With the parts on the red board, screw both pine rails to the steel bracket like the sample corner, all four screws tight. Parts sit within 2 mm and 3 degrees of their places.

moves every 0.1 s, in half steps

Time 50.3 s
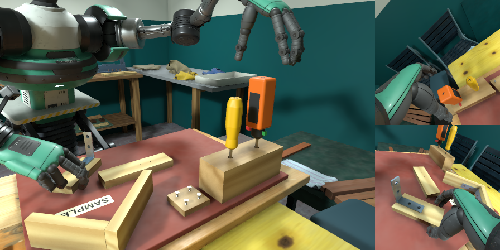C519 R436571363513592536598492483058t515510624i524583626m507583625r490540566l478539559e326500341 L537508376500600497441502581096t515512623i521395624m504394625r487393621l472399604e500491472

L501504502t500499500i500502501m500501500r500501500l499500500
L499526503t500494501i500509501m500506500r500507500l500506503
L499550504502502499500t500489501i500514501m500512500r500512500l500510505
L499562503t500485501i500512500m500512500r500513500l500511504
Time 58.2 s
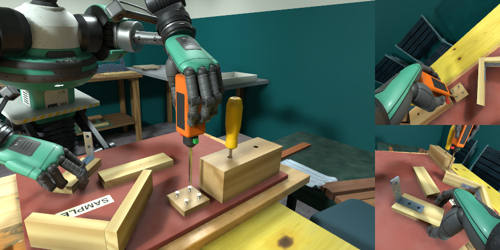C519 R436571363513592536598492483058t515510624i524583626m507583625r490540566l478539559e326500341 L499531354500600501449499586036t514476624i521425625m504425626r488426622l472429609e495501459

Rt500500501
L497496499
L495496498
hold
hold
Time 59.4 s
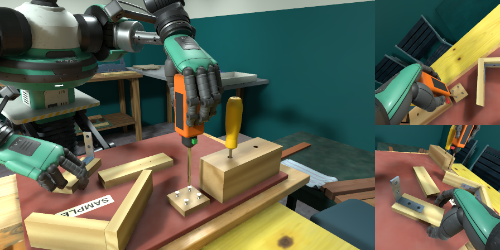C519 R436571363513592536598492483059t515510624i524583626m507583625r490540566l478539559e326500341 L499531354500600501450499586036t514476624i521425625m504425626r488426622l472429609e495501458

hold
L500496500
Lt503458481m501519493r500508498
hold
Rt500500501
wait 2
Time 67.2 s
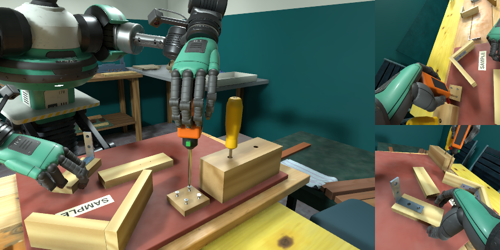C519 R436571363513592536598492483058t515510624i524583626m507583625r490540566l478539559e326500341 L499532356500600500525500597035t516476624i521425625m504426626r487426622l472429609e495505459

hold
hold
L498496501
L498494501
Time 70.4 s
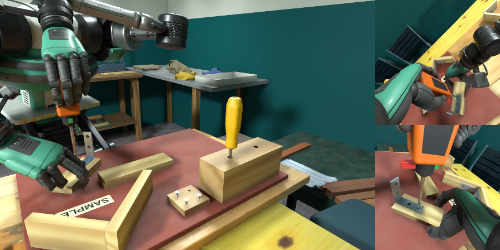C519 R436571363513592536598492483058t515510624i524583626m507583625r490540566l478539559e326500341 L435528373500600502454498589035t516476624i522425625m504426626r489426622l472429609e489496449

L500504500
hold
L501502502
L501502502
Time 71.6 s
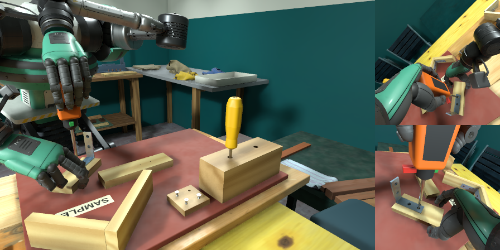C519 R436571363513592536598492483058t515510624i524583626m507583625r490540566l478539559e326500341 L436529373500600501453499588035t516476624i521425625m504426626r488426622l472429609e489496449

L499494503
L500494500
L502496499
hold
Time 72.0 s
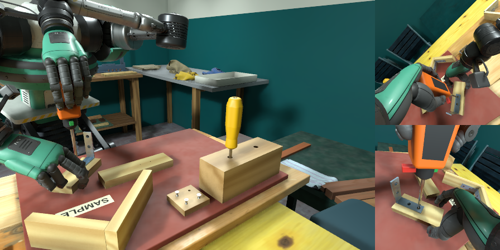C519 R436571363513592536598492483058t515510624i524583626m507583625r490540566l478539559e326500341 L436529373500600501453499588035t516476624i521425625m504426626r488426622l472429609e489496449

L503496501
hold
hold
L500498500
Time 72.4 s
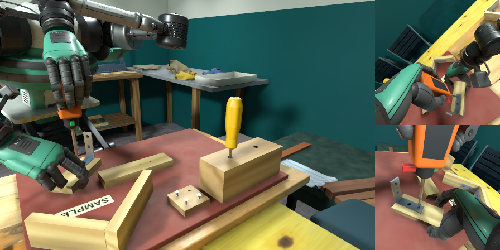C519 R436571363513592536598492483058t515510624i524583626m507583625r490540566l478539559e326500341 L436529373500600501453499588035t516476624i521425625m504426626r488426622l472429609e489496450

hold
L498498501
L496498501
hold
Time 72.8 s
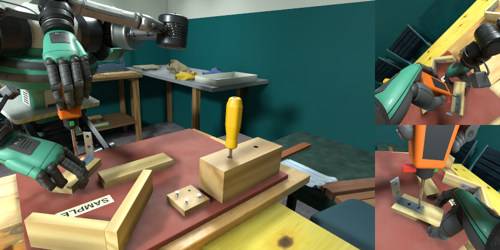C519 R436571363513592536598492483058t515510624i524583626m507583625r490540566l478539559e326500341 L436529373500600501453499588035t516476624i521425625m504426626r488426622l472429609e489496449

L498498501
hold
L500500500
L500502500
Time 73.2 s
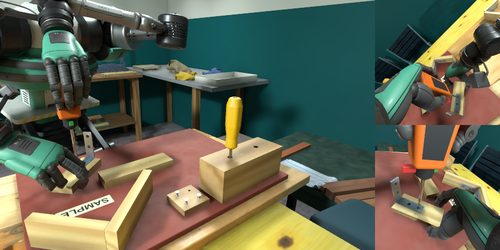C519 R436571363513592536598492483058t515510624i524583626m507583625r490540566l478539559e326500341 L436529373500600501453499588035t516476624i521425625m504426626r488426622l472429609e489496449

hold
hold
hold
hold
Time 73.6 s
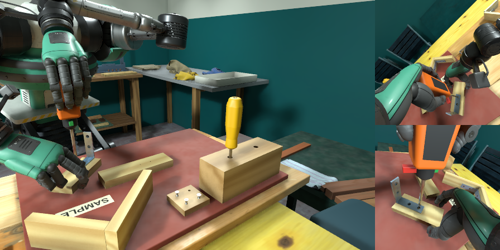C519 R436571363513592536598492483058t515510624i524583626m507583625r490540566l478539559e326500341 L436529373500600501453499588035t516476624i521425625m504426626r488426622l472429609e489496449

L501498502
L501494502
L500494500
hold
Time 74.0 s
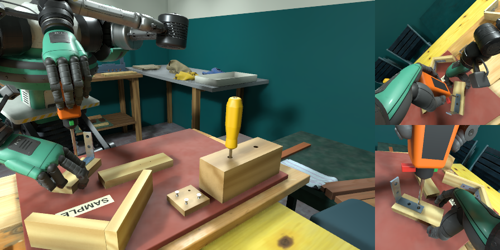C519 R436571363513592536598492483058t515510624i524583626m507583625r490540566l478539559e326500341 L436529373500600501453499588035t516476624i521425625m504426626r488426622l472429609e489496449

L498496501
hold
L500498500
L500498500
hold
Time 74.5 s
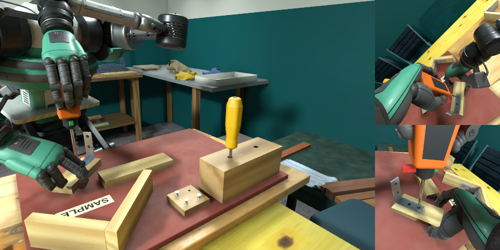C519 R436571363513592536598492483058t515510624i524583626m507583625r490540566l478539559e326500341 L436529373500600501453499588035t516476624i521425625m504426626r488426622l472429609e489496449

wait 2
L501498502
hold
L500498500
hold
L500498500
hold
L500500500
hold
L501500502
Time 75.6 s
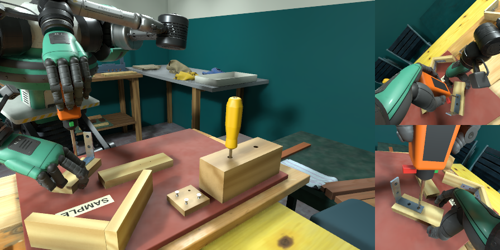C519 R436571363513592536598492483058t515510624i524583626m507583625r490540566l478539559e326500341 L436529373500600501453499588035t516476624i521425625m504426626r488426622l472429609e489496449

L501500502
hold
L498500501
hold
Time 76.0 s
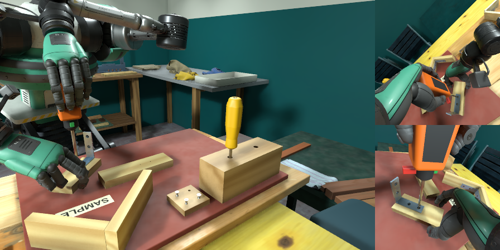C519 R436571363513592536598492483058t515510624i524583626m507583625r490540566l478539559e326500341 L436530373500600501453499588035t516476624i521425625m504426626r488426622l472429609e489496449

hold
hold
hold
hold
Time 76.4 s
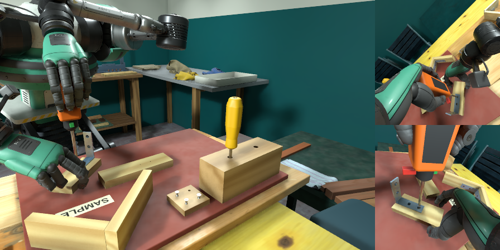C519 R436571363513592536598492483058t515510624i524583626m507583625r490540566l478539559e326500341 L436530373500600501453499588035t516476624i521425625m504426626r488426622l472429609e489496449

L500498500
hold
hold
L500494500
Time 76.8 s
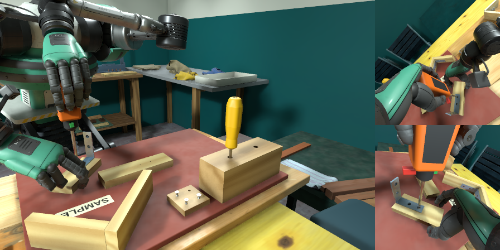C519 R436571363513592536598492483058t515510624i524583626m507583625r490540566l478539559e326500341 L436530373500600501453499588035t516476624i521425625m504426626r488426622l472429609e489496449

L501488502
L501484502
L500486506
L504490522
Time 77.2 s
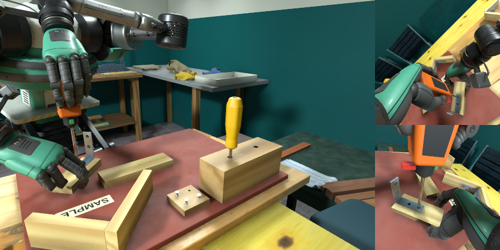C519 R436571363513592536598492483058t515510624i524583626m507583625r490540566l478539559e326500341 L436528374500600501453499588035t516476624i521425625m504426626r488426622l472429609e489495449

L506494536
L505498532
L503502520
L501504508
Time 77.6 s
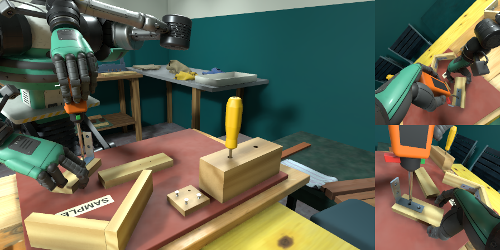C519 R436570363513592536598492483058t515510624i524583626m507583625r490540566l478539559e326500341 L437528379500600501453499588035t516476624i521425625m504426626r488426622l472429609e492496453

L499504503
hold
hold
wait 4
L498500501
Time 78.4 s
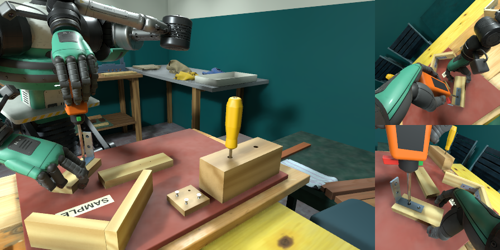C519 R436571363513592536598492483058t515510624i524583626m507583625r490540566l478539559e326500341 L437529380500600501453499588035t516476624i521425625m504426626r488426622l472429609e492496453

hold
hold
L501498502
L501500502
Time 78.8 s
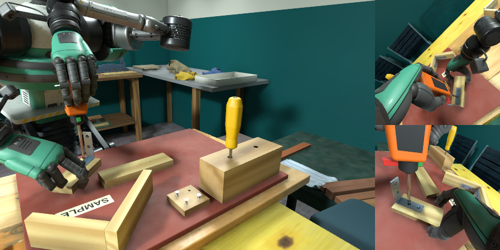C519 R436571363513592536598492483058t515510624i524583626m507583625r490540566l478539559e326500341 L437529380500600501453499588035t516476624i521425625m504426626r488426622l472429609e492497453

hold
L500500500
L500500500
L500500500
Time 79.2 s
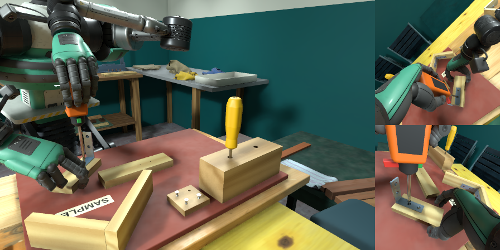C519 R436571363513592536598492483058t515510624i524583626m507583625r490540566l478539559e326500341 L437530380500600501453499588035t516476624i521425625m504426626r488426622l472429609e492497454

hold
hold
hold
hold
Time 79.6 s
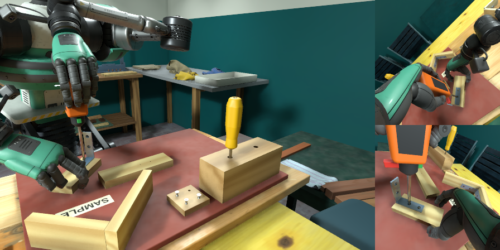C519 R436571363513592536598492483058t515510624i524583626m507583625r490540566l478539559e326500341 L437530380500600501453499588035t516476624i521425625m504426626r488426622l472429609e492497454

L503498501
hold
L503498501
hold
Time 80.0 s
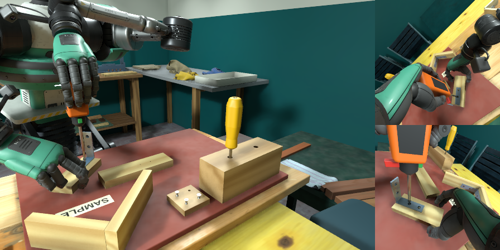C519 R436571363513592536598492483058t515510624i524583626m507583625r490540566l478539559e326500341 L438530380500600501453499588035t516476624i521425625m504426626r488426622l472429609e492497454

hold
hold
L498498501
L496498499
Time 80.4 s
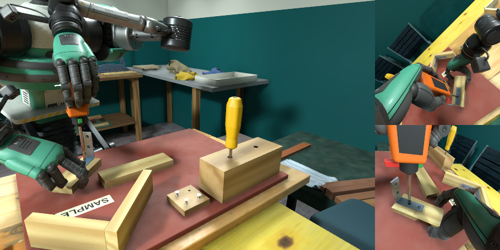C519 R436571363513592536598492483058t515510624i524583626m507583625r490540566l478539559e326500341 L437530380500600501453499588035t516476624i521425625m504426626r488426622l472429609e492497454

hold
hold
hold
hold
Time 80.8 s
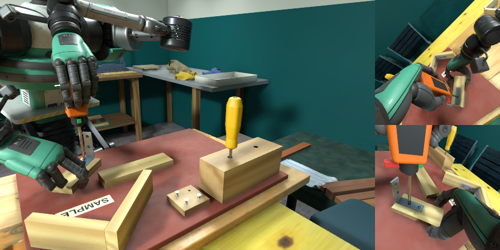C519 R436571363513592536598492483058t515510624i524583626m507583625r490540566l478539559e326500341 L437530380500600501453499588035t516476624i521425625m504426626r488426622l472429609e492497454

L498492501
L498486501
L497484499
L498486494
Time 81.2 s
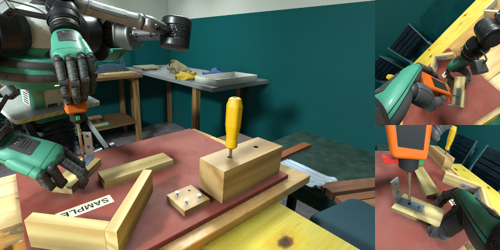C519 R436571363513592536598492483058t515510624i524583626m507583625r490540566l478539559e326500341 L437528379500600501453499588035t516476624i521425625m504426626r488426622l472429609e492496453

L496490478
L494494466e486490479
L494500470e490492483
L498502482
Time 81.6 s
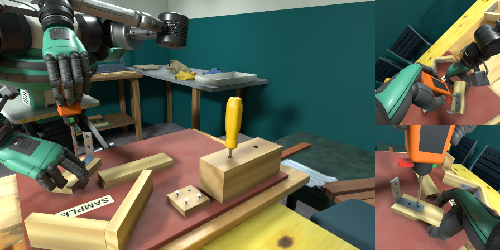C519 R436571363513592536598492483058t515510624i524583626m507583625r490540566l478539559e326500341 L436528374500600502453498588035t516476624i521425625m504426626r488426622l472429609e489495450

L497502492
L499500498
hold
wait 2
L503498501
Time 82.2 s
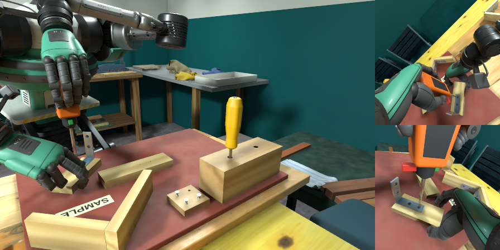C519 R436571363513592536598492483058t515510624i524583626m507583625r490540566l478539559e326500341 L436528373500600501453499588035t516476624i521425625m504426626r488426622l472429609e489495449

L503500501
L501500502
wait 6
L500498500
hold
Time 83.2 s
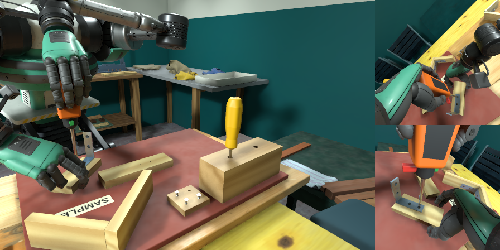C519 R436571363513592536598492483058t515510624i524583626m507583625r490540566l478539559e326500341 L436529373500600501453499588035t516476624i521425625m504426626r488426622l472429609e489496449

Lr500508498
L501498502
L501500502
hold
L498502501
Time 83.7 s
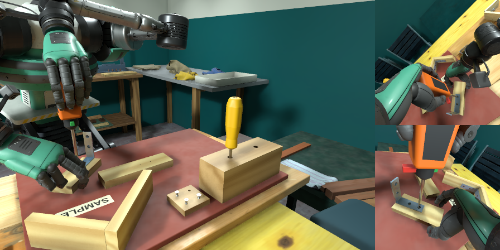C519 R436571363513592536598492483058t515510624i524583626m507583625r490540566l478539559e326500341 L436529373500600501453499588035t516476624i521425625m504426626r488426622l472429609e489496449

hold
L498500501
L500500500
hold
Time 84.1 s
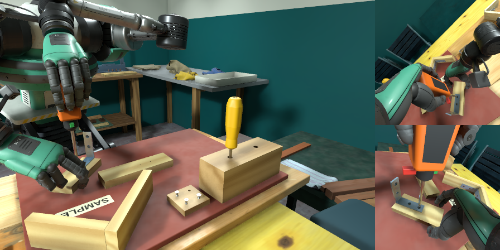C519 R436571363513592536598492483058t515510624i524583626m507583625r490540566l478539559e326500341 L436530373500600501453499588035t516476624i521425625m504426626r488426622l472429609e489496449

hold
hold
L499498503
L497498503
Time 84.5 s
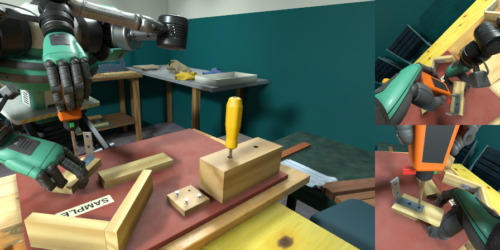C519 R436571363513592536598492483058t515510624i524583626m507583625r490540566l478539559e326500341 L436530373500600501453499588035t516476624i521425625m504426626r488426622l472429609e489496449

L495498504
hold
L496498501
L498498501
